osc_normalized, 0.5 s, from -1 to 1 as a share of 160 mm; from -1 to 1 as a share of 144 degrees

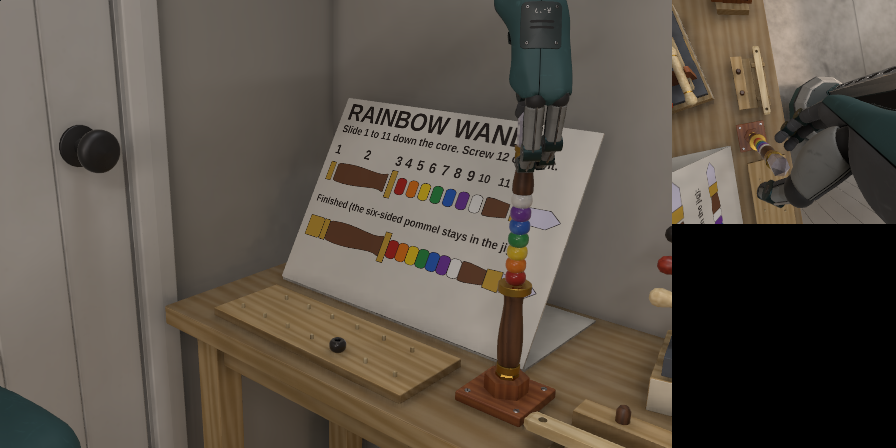R 603 -268 298, 58 16 -80, -78 -20 -60, 49, tips 13 15 124, 24 79 125, 7 79 126. Camera -128 -325 434, 90 31 -31, 33 -94 0

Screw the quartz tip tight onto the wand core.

[0.000, -0.002, 0.201, 0.000, 0.000, 0.000, 0.02, 0.006, 0.008, 0.001, 0.001, -0.006, 0.000, 0.000, 0.000, 0.000]
